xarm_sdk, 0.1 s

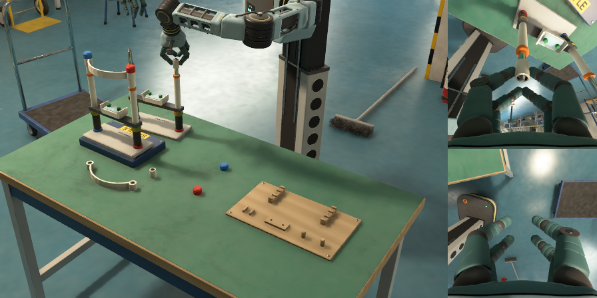R 429 -500 1050, 0 0 -100, 29 -96 0, 29, tips 18 -23 131, 19 23 131, -19 23 131, -19 -22 131. L 468 24 1040, -24 -35 -91, 83 -56 0, 15, tips 19 15 130, 19 -16 130, -19 -6 128, -19 5 127. Base. Camera 1188 1710 1787, -40 -75 -52, -88 47 0
right.set_servo_cartesian([428.8, -499.7, 1050.4, -180.0, 0.0, 16.7])
right.set_gripper_position(224)
right.move_thumb(18.3, -23.1, 131.3)
right.move_index(18.6, 22.5, 130.8)
right.move_middle(-18.6, 22.7, 131.0)
right.move_ring(-18.6, -22.4, 130.7)
left.set_servo_cartesian([468.1, 24.3, 1039.7, -179.8, 24.8, 56.3])
left.set_gripper_position(115)
left.move_thumb(18.6, 15.5, 130.5)
left.move_index(18.6, -15.9, 130.5)
left.move_middle(-18.6, -5.6, 127.6)
left.move_ring(-18.6, 5.3, 127.4)
base.move(0.0, 0.0, 0.0)

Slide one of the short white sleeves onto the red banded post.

right.set_servo_cartesian([429.1, -499.6, 1050.3, -180.0, 0.0, 16.7])
right.set_gripper_position(225)
right.move_index(18.6, 22.6, 130.8)
right.move_middle(-18.6, 23.0, 131.0)
right.move_ring(-18.6, -22.7, 130.8)
left.set_servo_cartesian([468.9, 24.1, 1014.6, -179.8, 24.8, 56.3])
left.set_gripper_position(0)
left.move_thumb(18.6, 1.4, 124.5)
left.move_index(18.6, 9.0, 118.5)
left.move_middle(-18.6, 6.5, 120.6)
left.move_ring(-18.6, -7.7, 120.4)
